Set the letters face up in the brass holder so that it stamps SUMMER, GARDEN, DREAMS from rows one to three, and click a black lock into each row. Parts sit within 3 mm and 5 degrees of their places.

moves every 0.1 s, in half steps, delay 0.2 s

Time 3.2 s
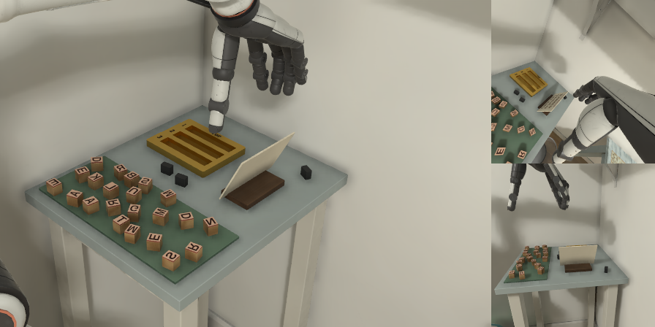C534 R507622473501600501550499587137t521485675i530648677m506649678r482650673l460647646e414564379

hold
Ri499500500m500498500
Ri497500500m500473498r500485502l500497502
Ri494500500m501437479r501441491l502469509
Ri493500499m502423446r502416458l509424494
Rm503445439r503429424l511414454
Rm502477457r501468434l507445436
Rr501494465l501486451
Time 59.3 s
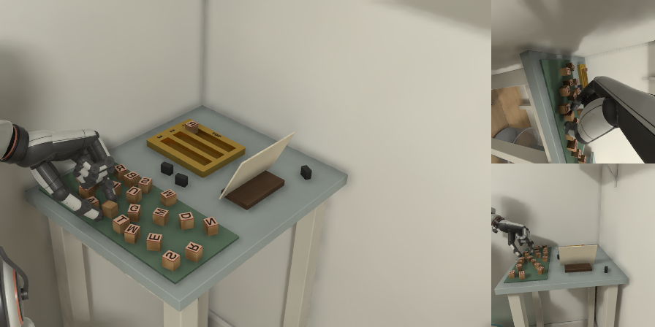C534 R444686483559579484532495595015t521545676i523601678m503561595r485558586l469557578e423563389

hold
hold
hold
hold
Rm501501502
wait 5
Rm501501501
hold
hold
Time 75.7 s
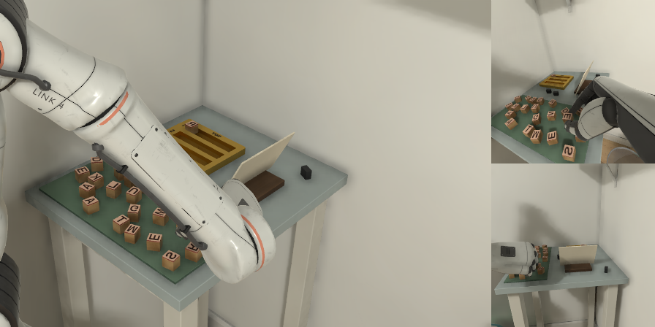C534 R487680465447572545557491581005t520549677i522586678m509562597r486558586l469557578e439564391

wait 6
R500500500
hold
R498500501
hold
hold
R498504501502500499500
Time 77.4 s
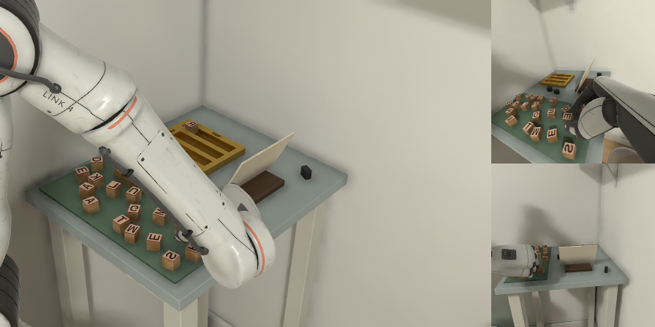C534 R487683466447572545556491582005t520549677i522586678m509562597r486558586l469557578e442565391

R497510499
R500504500
R500502500
hold
hold
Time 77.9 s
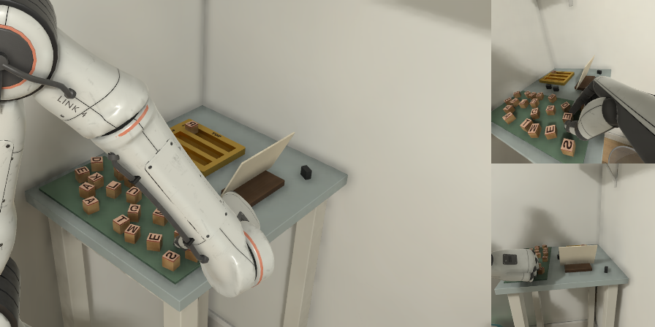C534 R487687466447572545556491582005t521549677i522586678m509562597r486558586l469557578e445565392

hold
Rt500502500i500498500
Rt501500500i500499500
Rt500499500i500501500
Rt500498500i500502500
Rt500498500i500503500
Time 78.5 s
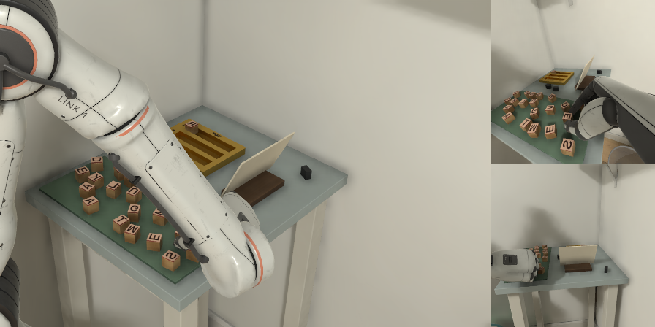C534 R487687466447572545556491582005t521548677i522587678m509562597r486558586l469557578e446565392

hold
Rt500497500m500500503r500499502l500499502
Ri499499500m500499505r500498504
Ri499499500m500498505r500499506l500500504
Rm499499504r500500503l501500502
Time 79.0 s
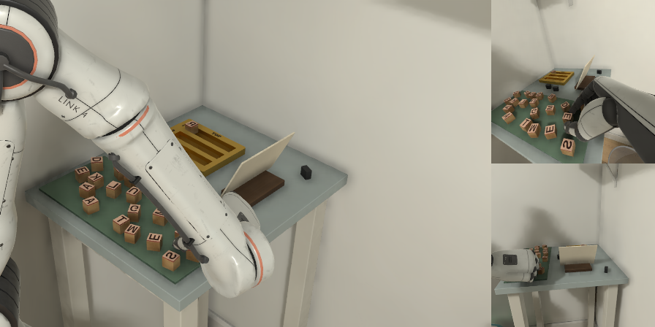C534 R487687466447572545556491582010t521545677i523590678m509562597r486558586l469557578e446566392

Rm499500503r500500503l501500502
Rr500500502l501500502
Rm500501502r500500502l500500502
R500494500m500501502l500500502
R500486500l500499501
R498472501l501499501
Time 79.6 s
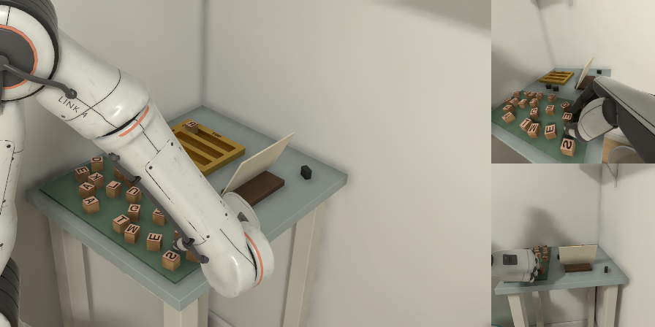C534 R487687466447572545556491582010t520544677i522589678m509561604r486557593l470556583e446566392

R495460502
R480456509i501500500m499500500
R460460523
R451476527
R460496523
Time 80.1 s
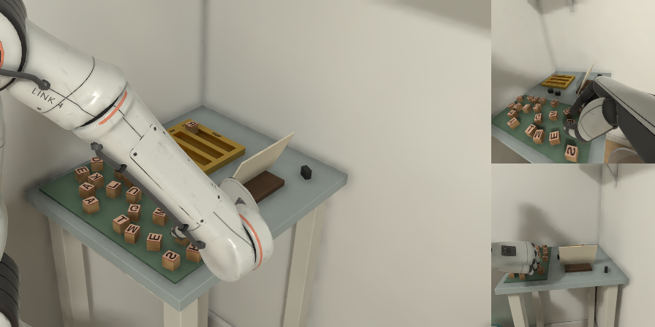C534 R485679467447572545556490582010t520544677i522589678m509562605r486557594l470555584e437564390

R473508514
R487510506
R496508502
hold
hold
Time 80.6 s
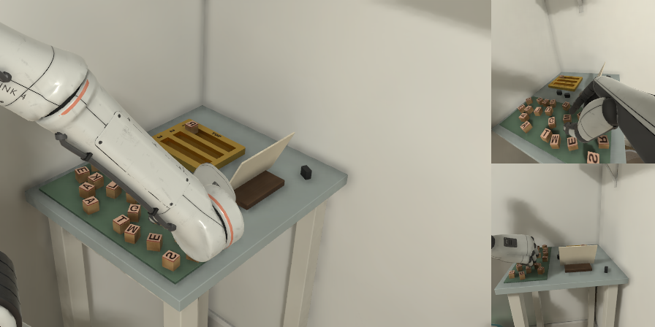C534 R476677472447572545556491582010t520544677i523589678m508562605r486557594l470555584e429563389

hold
Rm499500500
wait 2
Rm499500500
Ri501500500
hold
Rt501500499
Rt501499500i501504501m498500500
Rt500486502i499518503
Rt500465503i499539502
Rt501455500i500550498m499500500
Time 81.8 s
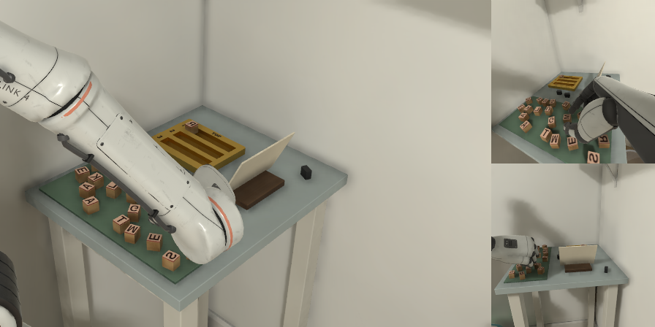C534 R476678472447572545556490582011t521544677i525589678m506562606r486557594l470555584e430563389

Rt501455496i501538496m499500500
Ri500522495
hold
Ri499504499m501500500
Ri499501500
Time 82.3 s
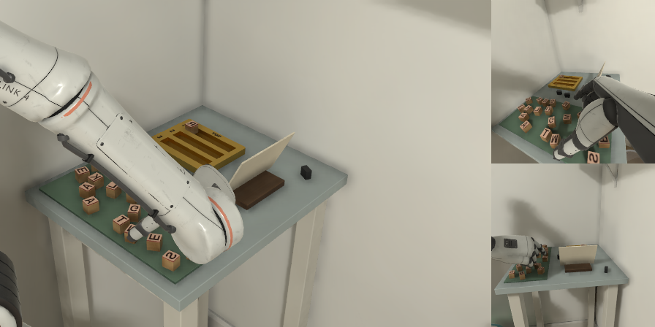C534 R476678472447572545556490582094t522488676i525644677m504562606r486557594l470555584e430563389

R499498498t499505501i498486502m503500500
R499492498498496496500t499511501i498481502
R498488496496492491500t500513501i499483501m502500500
R498488496492488488500t500513500i499487500
R496492495491482484500t500512500i499488500
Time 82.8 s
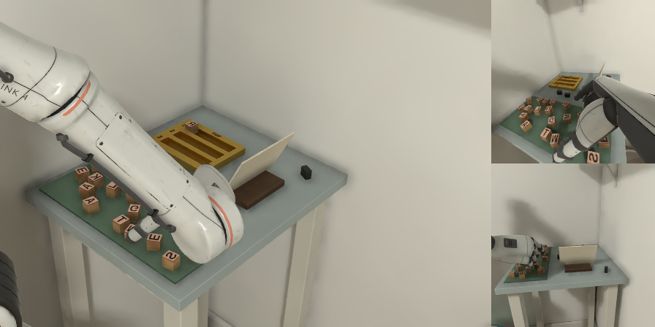C534 R476677472447573544555490583088t521490676i523635678m507562606r486557594l470555584e429563389

R494494492488476479500t500512500i499487500m501500500
R493496490488470473500t500513500i499488496
R491500489487466466500t500512500i500488488
R490504487489466466500t500510499i502488480
R487506486491466465500t500509494i502489483
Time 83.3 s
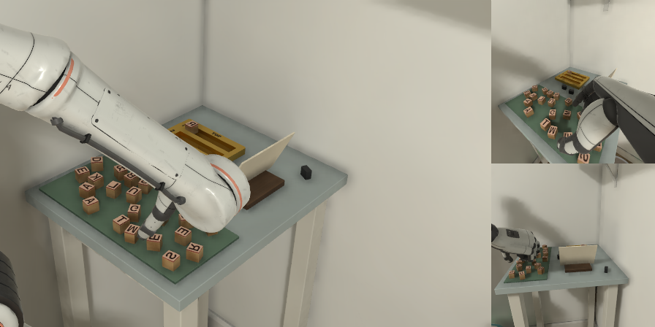C534 R475676469455585527537490593057t521510677i521614677m508562606r486557594l470555584e424563387

R490508487492466467500t500510487i502490491
R490510487496470471500t501509484i502490498
R491512491498478477500t500505490i501495500
R494514492499484483500t501507490i500495500
R495512494500490489500t502511494i500496500
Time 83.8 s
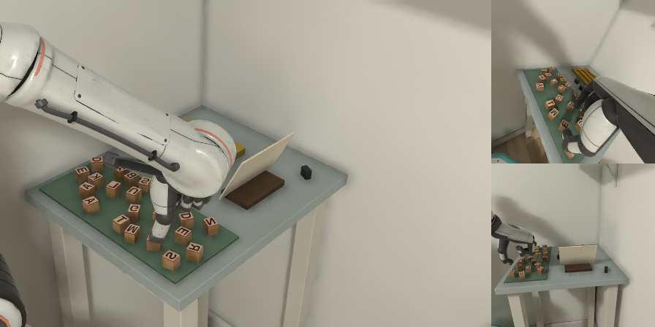C534 R474679465479597508503492600030t522528665i524595657m509562606r486557594l470555584e417563383

R498510496500494496500
R499506498t501508499
R500502500500500500500
Rt500502500
Rt501502500
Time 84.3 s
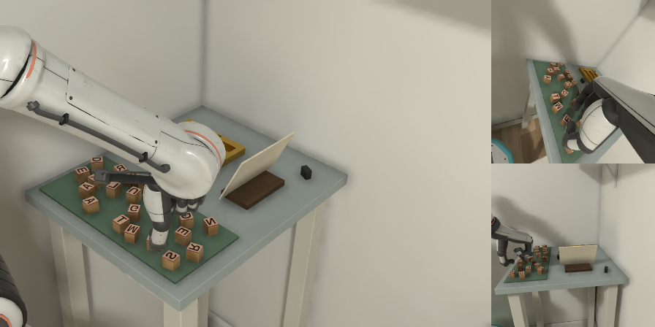C534 R473682463488599506493493600015t524540655i525590657m509562605r486557594l470555584e416563382

hold
Rt500500499i500497499m500500499r500500499l500500499
Rt500501500i500499500m500501500r500501500l500500501
Rt500501499i500498499m500500499r500500499l500500499
Rt500501500i500501500m500500501r500500501l500500501
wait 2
R499504498
R499510498500498500500i500499500
R499516498
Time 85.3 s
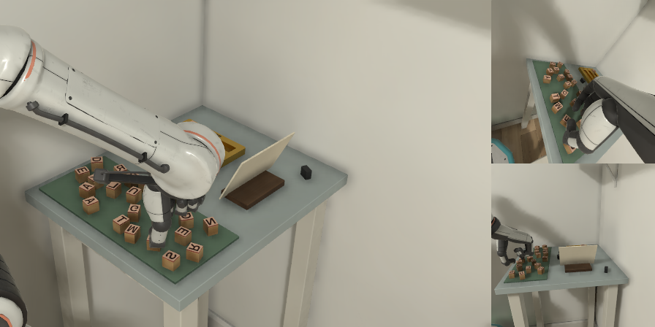C534 R473682463488599506493493600010t524544654i525589657m509562605r486557594l469555585e416563382

R500518500
R500518500
R500516500499500498500
R499514498
R500508500
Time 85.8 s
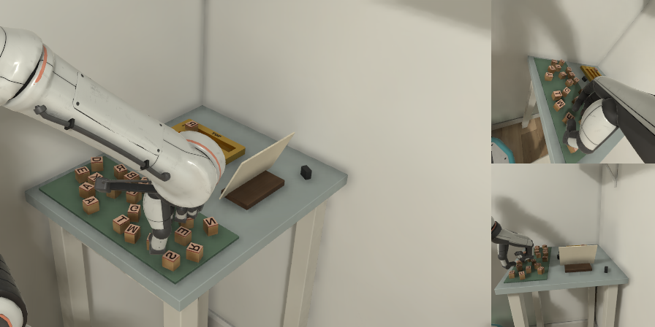C534 R473686463488599506493493599010t524544654i525589657m509562605r486557594l469555585e419563384

hold
hold
Rt500502500i500497500
Rt500505500i501495500
hold
Ri501495500
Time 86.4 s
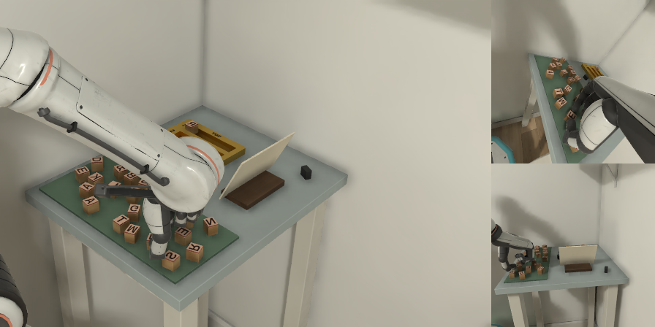C534 R473688463489599506493494600010t524544655i525589657m509561605r486557594l469555585e420563384

Rt500498500i500498500
Rt500500499i500498499m500500499r500500499l501500499
Rt500502498i500497498m500500496r500500496l501501496
Rt500504499i500496498m500499495
Rm500500495r500500496l501501496
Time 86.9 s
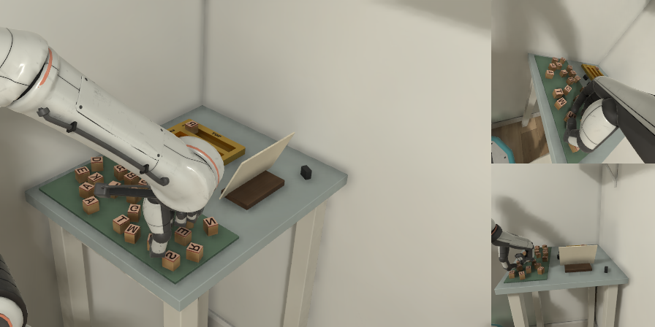C534 R473688463489599506493494600004t524547654i526584657m509561605r486557594l469555585e420563384

Rt501504499m500500495r500500496l501501496
Rt501505498i501495498m500500495r500500496
Rm500500496r500501496l500501497
R500492500m500500496r500501496l500501497
R500480500m500500496r500501496l500501497
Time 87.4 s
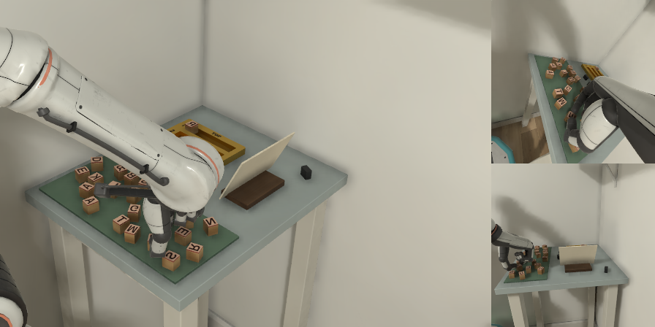C534 R473688463489599506493494600004t524547654i525583656m509561597r486557587l470557578e420563384

R500466500
R502458504m500501497r499501497l500501497
R505458531500492500500
R507466560502484499500
R512478585502478499500m500502498r500502499
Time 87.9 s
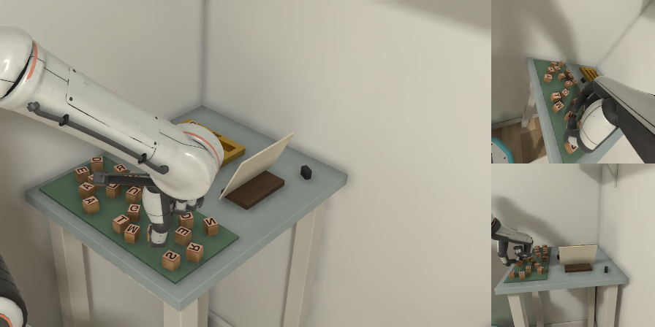C534 R473682464489599506493493599004t524547654i526583657m509562592r486558582l470559574e416563382

R514484595504476498500
R514490599504474498500
R513492602504474498500r499502499
R513494602505474498500
R513496602506474499500
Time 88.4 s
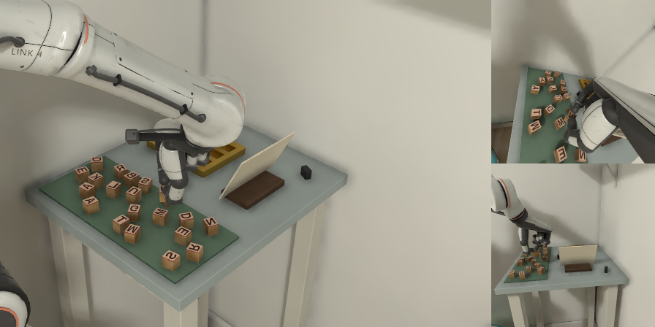C534 R476675486490599504472493596005t524547654i526583657m509564589r486560580l469559573e431563393

R513498602506474499500
R515498601508474499500
R515500601508476499500
R515502601506476499500
R513504602505474498500
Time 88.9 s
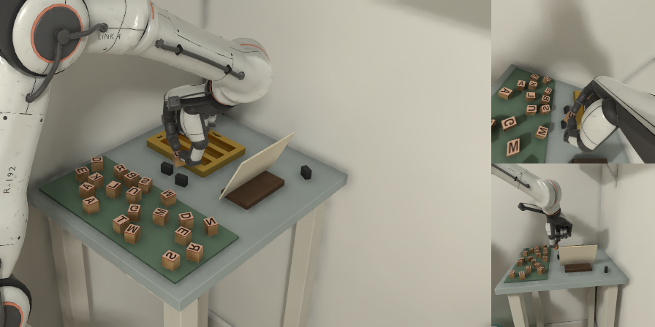C534 R480674514490599504449491585005t524547654i526583657m509564589r485561580l469559572e447570415

R513504602505474498500
R512506591506476499500
R513506586506478499500
R512508580506480499500
R510510570506484499500
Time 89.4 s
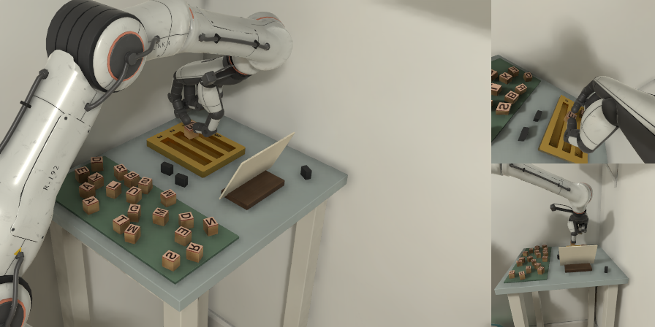C534 R484675541490599504429490570005t524547654i526583657m509564589r485561580l469559572e459588438

R507512554504488500500
R506514537504490500500
R505512522
R502508510503498501500
R500504504
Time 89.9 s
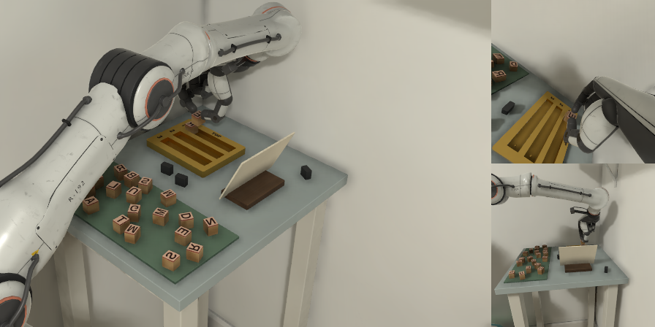C534 R486678559490599506419489558005t524547654i526583657m509564589r485561580l469559572e466611454

hold
R502498499502500499500
hold
hold
hold
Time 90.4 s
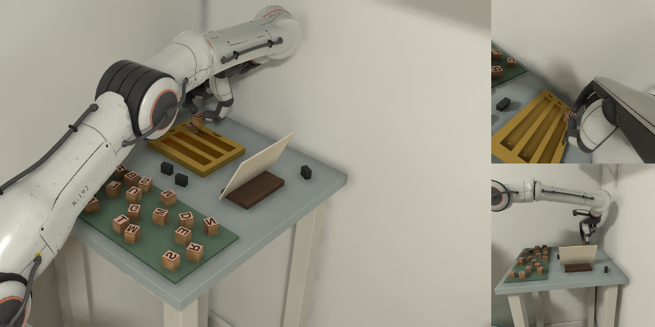C534 R486680561490599506419488557005t524547654i526583657m509564589r485561580l469559572e467615455

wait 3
R498498496
hold
R498496496
hold
hold
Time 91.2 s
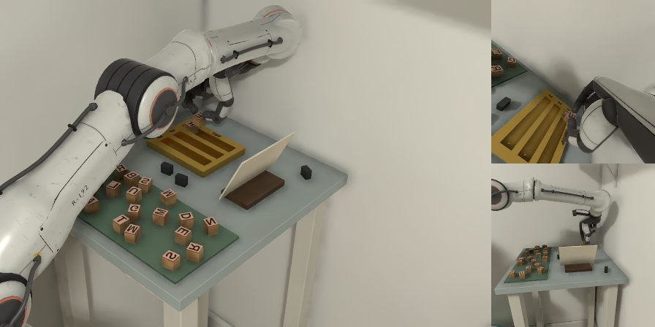C534 R486680561490599507419488557005t524547654i526583657m509564589r485561580l469559572e467615455

hold
R499504494497500499500
R499510492
R498516495502500495500
R498516495507500492500
R498514495508500494500
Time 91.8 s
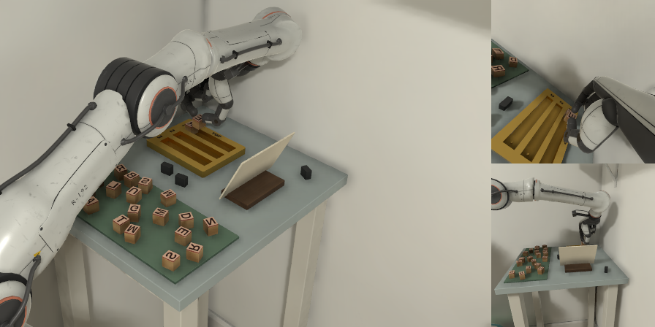C534 R486681560491599506419489557005t524547654i526583657m509564589r485561580l469559572e467614455

R500512496
hold
R499502498
R498498496
R496498495
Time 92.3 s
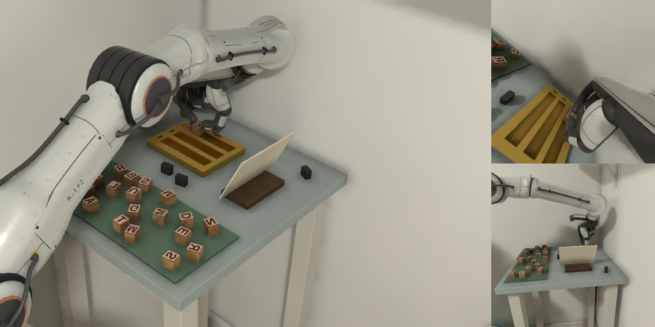C534 R486685559494599510418490557005t524547654i526583657m509564589r485561580l469559572e465609453

R498498495498500501500
R498498496495500502500
R500500500492500506500
R501500502491500509500
R503502501493500508500
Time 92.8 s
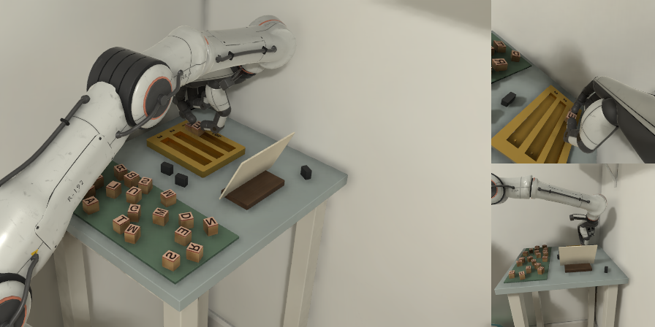C534 R486685559493599507419490557005t524547654i526583657m509564589r485561580l469559572e465609453

R502504499494500507500
R500504500
R501502502502500499500
R498500501
R497498499503500497500
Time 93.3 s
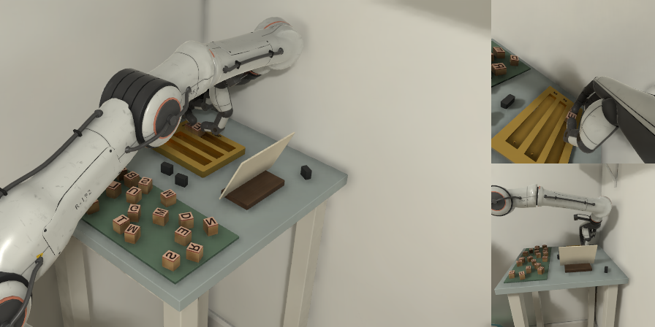C534 R486686559487599502419489558005t525547654i526583656m509564589r485561580l469559572e468619457

R497498499
R497498499
hold
hold
hold
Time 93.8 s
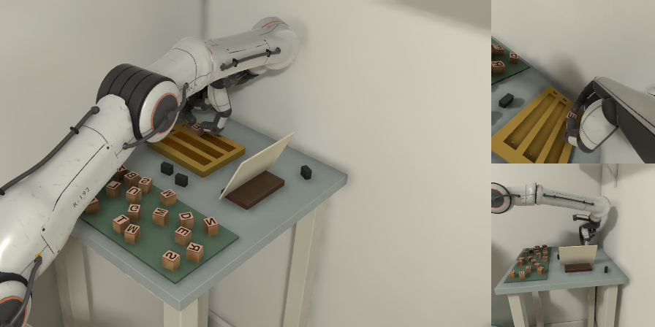C534 R486686560489599503419489557005t525547654i526583656m509564589r485561580l469559572e467617456

Rt499503499i500498499
Rt500501500i500499500
Rt500499500i500501500
Rt500498500i500502500
hold
Rt500499500i500503500m500498506r500497504l501498503
Rt500501500m500497510r501496505l501496505
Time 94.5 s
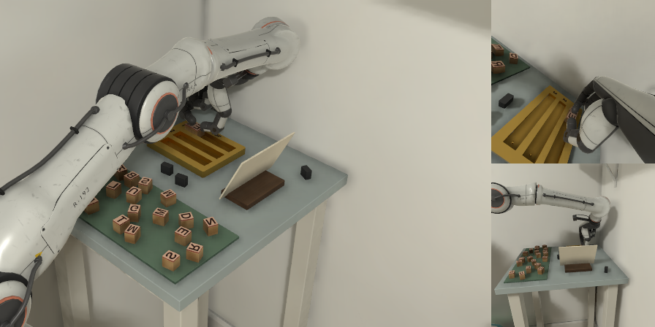C534 R485686560489599503419489557006t525547655i526584657m509564589r485561580l469559572e467617456

Rm500498512r500498509l500499506
Rm500500509r500499506l500499504
Rm500501506
Rr500500503l501500502
R500492500m500500502r500500503l501500502
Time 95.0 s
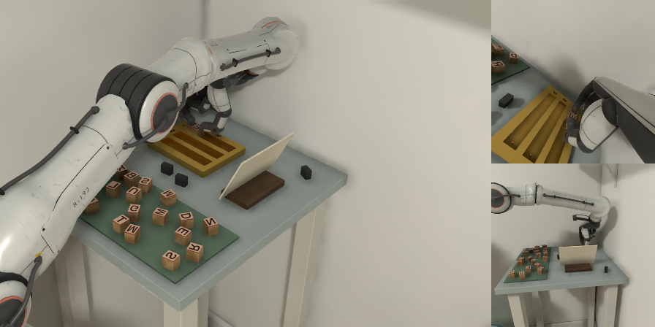C534 R485686560489599503419489557006t525547655i526587657m509561601r486558588l469557579e467617456

R501484502r500500503l501500502
R498474501m500500501r500500503l500500502
R497462497l500500503
R495458478500496500500t500497500i499503500
R492466449498494501500
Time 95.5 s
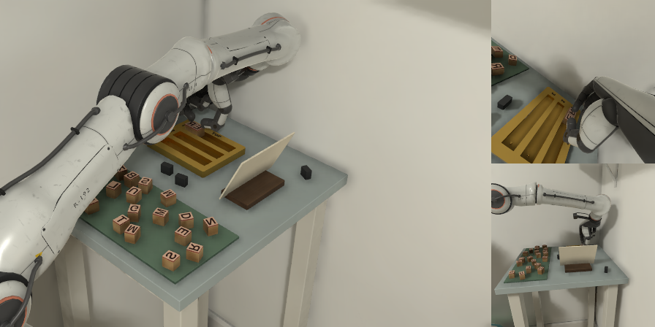C534 R486684560489599503419489557006t525547655i526587657m509562605r486557592l469556582e467618456

R489478422498494501500l501499501
R486484405496492502500
R484488396496490500500
R485492393494490501500
R485494393494490501500
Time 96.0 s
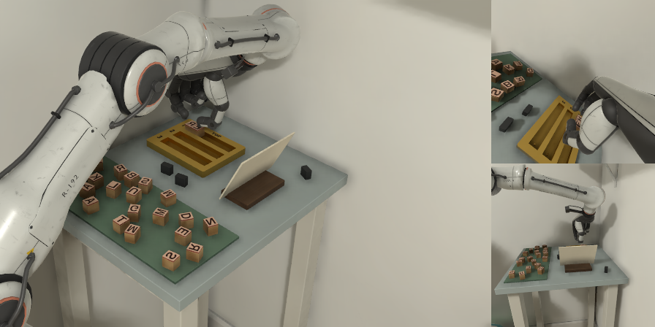C534 R483676546489599502416489553011t525544655i525590657m509562605r486557594l470555585e464599447

R485498393494490501500
R483500394494488501500
R484502396492488501500
R484504395492490501500
R484508395492490501500
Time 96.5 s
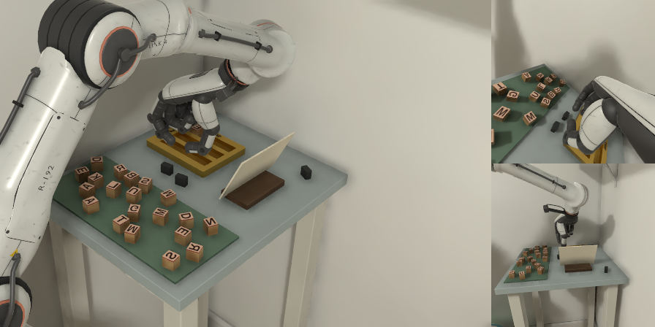C534 R478676517490600499411492546011t525544655i525590657m509562605r486557594l470555585e457581430

R485510399494490501500
R487512412494492501500
R490514430494494501500
R492516449494494501500
R496516467
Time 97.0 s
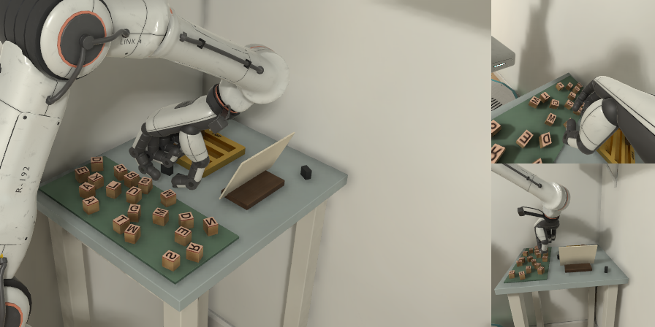C534 R474678490491599495408493538011t525544655i525590657m509562605r486557594l470555585e451572417

R499512483
R499508492
hold
R499500498
hold
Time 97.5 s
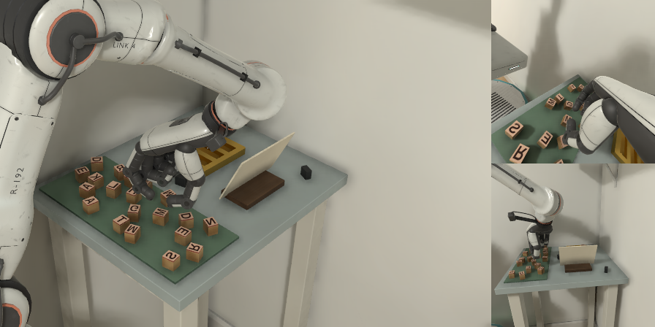C534 R473682482491599492407494536011t525544655i525590657m509562605r486557594l470555585e450571414

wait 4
R499502498
R500508500
R500514500
R500516500
R501518497
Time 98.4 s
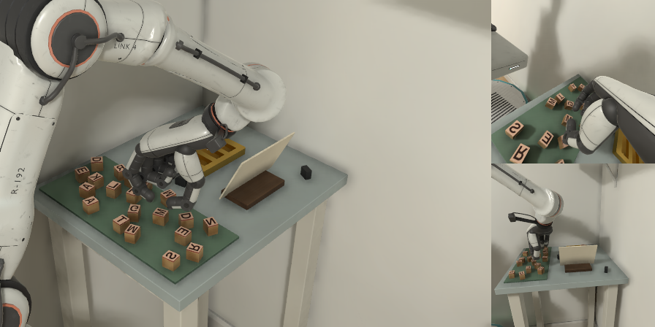C534 R473683482491599492407494536011t525544655i525590657m509562605r486557594l470555585e450572415

R501516497
R499512498
R499506498
R499502498
Rt499504500i500497500
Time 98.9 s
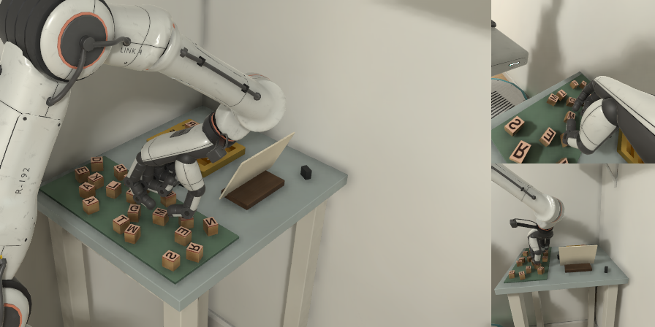C534 R473688482490599492407494536011t525544655i525590657m509562605r486557594l470555585e452573417

R499500498501498502500t500506500i501495500
Ri501495500
R499500498500500500500i501495500
Rt500499499i500497498
Rt500502498i500495497m500500496r500500496l501501497
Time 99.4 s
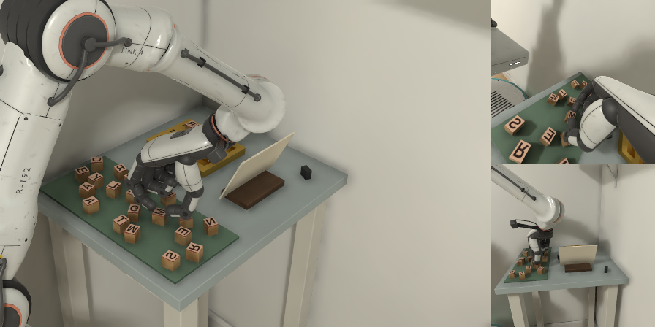C534 R473688482490599492407494535006t525548654i525587658m509562605r486557594l470555585e452573417

Rl501501496
Rt500505499i501495498m500500495r500500496
Rm500500495r500500496l501501496
Rr500500496
Rm500500496r500501496l501501497
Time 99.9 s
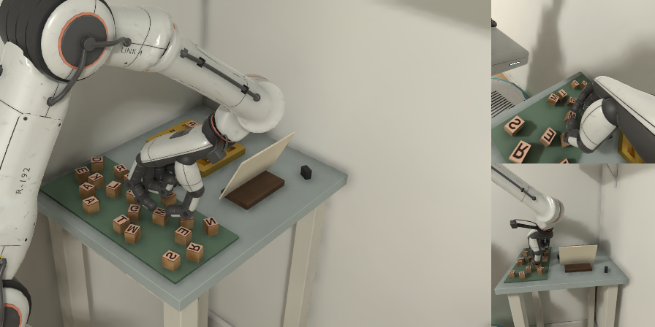C534 R473688482490599492407494536006t525547654i525586657m509562601r486557590l470556581e452573417

Rm500500496r500501496l500501497
R499492498
R499480498m500500496r499501496l500501497
R500464500m500500496r499501496l500501497
R502454505500506500500
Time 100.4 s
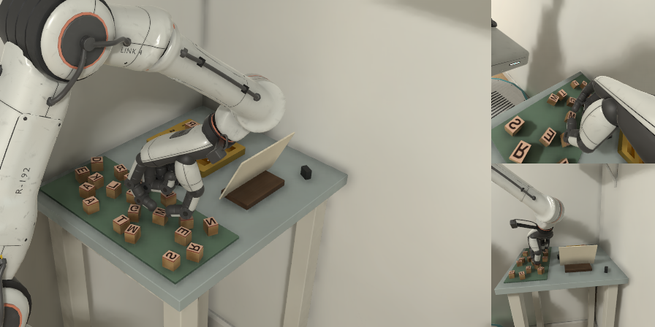C534 R473687482490599492407494536006t524547655i525586657m509562594r486558584l470558576e452573417

R507458525501520502500m500502498r500502498l500501498
R512468545501536502500
R516480559501548502500
R518486569501554502500
R519490571503556501500
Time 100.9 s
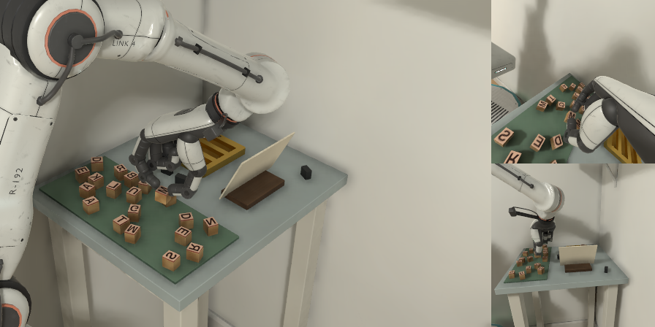C534 R474678488489599494413493549007t524547655i525586657m509564590r486560580l469560572e449571414

R517490571504558500500
R516492570505558498500
R516494570505558498500
R516494570505556498500
R516496570505556498500
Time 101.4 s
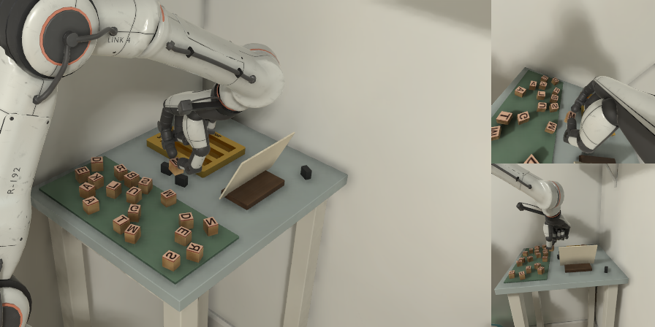C534 R479675507485599500449492586007t524547655i525586657m509564590r486560580l469560572e448570413

R516498570505558498500
R515498568505556498500
R515498568505556496500
R514500564505554496500
R510500557505546496500
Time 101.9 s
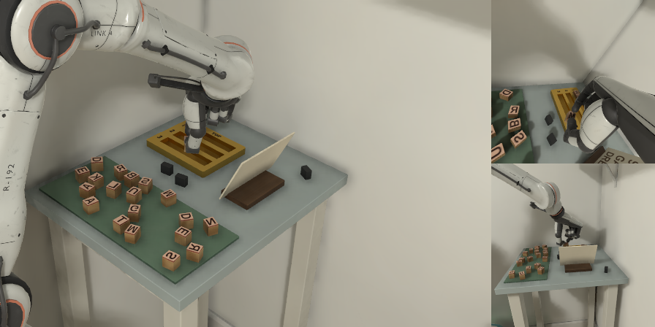C534 R484674527486599509499491600007t524547655i525586657m509564590r486560580l469560572e444569414

R509500549505538496500t501505497i500496498m500500499r499501499
R507500541505532496500
R505502535505526496500
R503502531503522497500
R503502527503520497500
